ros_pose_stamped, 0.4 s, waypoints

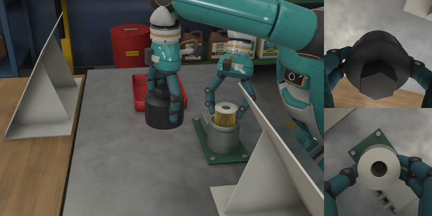R 466 167 113, 24 26 -94, 73 -68 0, 49, tips 0 -33 145, 12 33 147, -12 33 146. L 654 239 193, 0 1 -100, -8 100 1, 74, tips 0 47 145, 12 -44 147, -12 -45 147. Base. Camera 854 885 556, -25 -84 -48, -96 29 0
right_pose: {position: {x: 0.4664, y: 0.1665, z: 0.1133}, orientation: {x: -0.903, y: -0.391, z: -0.164, w: 0.071}}
right_gripper: {position: 0.0486}
right_thumb: {thumb_x: 0.0000, thumb_y: -0.0325, thumb_z: 0.1447}
right_index: {index_x: 0.0115, index_y: 0.0334, index_z: 0.1466}
right_middle: {middle_x: -0.0115, middle_y: 0.0329, middle_z: 0.1464}
left_pose: {position: {x: 0.6541, y: 0.2387, z: 0.1927}, orientation: {x: -0.041, y: 0.999, z: 0.006, w: 0.002}}
left_gripper: {position: 0.0745}
left_thumb: {thumb_x: 0.0000, thumb_y: 0.0468, thumb_z: 0.1454}
left_index: {index_x: 0.0115, index_y: -0.0442, index_z: 0.1468}
left_middle: {middle_x: -0.0115, middle_y: -0.0454, middle_z: 0.1467}
base: {forward: 0.0000, left: 0.0000, turn_left: 0.000}

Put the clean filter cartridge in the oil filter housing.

right_pose: {position: {x: 0.4665, y: 0.1667, z: 0.1051}, orientation: {x: -0.903, y: -0.391, z: -0.164, w: 0.071}}
right_gripper: {position: 0.0484}
right_thumb: {thumb_x: 0.0000, thumb_y: -0.0336, thumb_z: 0.1447}
right_index: {index_x: 0.0115, index_y: 0.0346, index_z: 0.1465}
right_middle: {middle_x: -0.0115, middle_y: 0.0341, middle_z: 0.1464}
left_pose: {position: {x: 0.6539, y: 0.2387, z: 0.1933}, orientation: {x: -0.039, y: 0.999, z: 0.008, w: 0.002}}
left_gripper: {position: 0.0599}
left_thumb: {thumb_x: 0.0000, thumb_y: 0.0123, thumb_z: 0.1386}
left_index: {index_x: 0.0115, index_y: -0.0157, index_z: 0.1417}
left_middle: {middle_x: -0.0115, middle_y: -0.0159, middle_z: 0.1417}
base: {forward: 0.0000, left: 0.0001, turn_left: 0.000}
